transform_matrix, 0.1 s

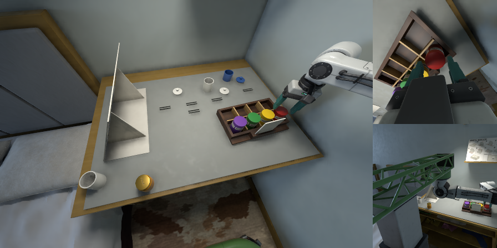R 766 -319 113, 0 0 -100, -55 -84 -1, 62. Base. Head -12 58. Camera 510 181 543, 52 -11 -85, -21 -98 0
matrix: 0.836 -0.549 0.002 0.766 -0.549 -0.836 0.005 -0.319 -0.001 -0.005 -1.000 0.113; gripper: 0.062
base: 0.000 0.000 0.000
head: -0.208 1.012

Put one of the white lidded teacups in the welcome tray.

matrix: 0.835 -0.550 0.002 0.759 -0.550 -0.835 0.005 -0.299 -0.001 -0.005 -1.000 0.153
